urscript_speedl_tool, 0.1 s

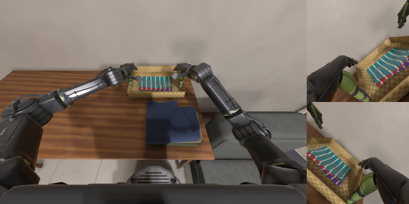R 148 438 531, -7 95 31, -19 -32 93, 96, tips 15 -12 123, 21 106 124, 4 106 126, -12 106 121, -28 104 102. L -120 439 538, 8 91 41, -16 41 -90, 96, tips 15 12 123, 21 -104 125, 4 -106 125, -12 -107 121, -28 -104 102. Base. Head 0 52. Camera 1355, 0 79 61, 100 0 0

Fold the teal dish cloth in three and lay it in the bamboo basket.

speedl(in_tool([-0.037, -0.034, -0.074, 0.03, 0.00, -0.07]), a=5) # right
rq_move(0) # right
set_thumb([0.000, 0.000, 0.000]) # right
set_index([0.000, 0.000, 0.000]) # right
set_middle([0.000, 0.000, 0.000]) # right
set_ring([0.000, 0.000, 0.000]) # right
set_little([0.000, 0.000, 0.000]) # right
speedl(in_tool([-0.057, 0.028, -0.076, -0.13, 0.04, 0.06]), a=5) # left
rq_move(0) # left
set_thumb([0.000, 0.000, 0.000]) # left
set_index([0.000, 0.000, 0.000]) # left
set_middle([0.000, 0.000, 0.000]) # left
set_ring([0.000, 0.000, 0.000]) # left
set_little([0.000, 0.000, 0.000]) # left
set_base([0.000, 0.000, 0.00])
set_head([0.00, 0.00])
